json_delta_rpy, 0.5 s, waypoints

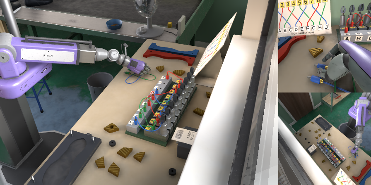R 611 452 20, 23 67 -71, 96 -25 7, 7, tips 15 29 122, 15 65 123, 6 36 87, -9 31 78, -18 32 70. Base. Camera 1186 -884 962, -34 72 -61, 92 40 -4

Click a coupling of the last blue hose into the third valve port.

{"arm": {"position": {"x": 0.3, "y": 3.2, "z": -15.7}, "rotation": {"roll": 0.1, "pitch": 0.0, "yaw": 0.0}, "grip": 0.04, "thumb": {"thumb_x": -0.8, "thumb_y": 1.3, "thumb_z": 0.9}, "index": {"index_x": 0.3, "index_y": -4.2, "index_z": -0.3}, "middle": {"middle_x": 0.0, "middle_y": 0.0, "middle_z": 0.9}, "ring": {"ring_x": 0.0, "ring_y": 0.0, "ring_z": -1.0}, "little": {"little_x": 1.0, "little_y": 0.0, "little_z": 0.0}}, "base": {"forward": 0.1, "left": -0.1, "turn_left": 0.0}}
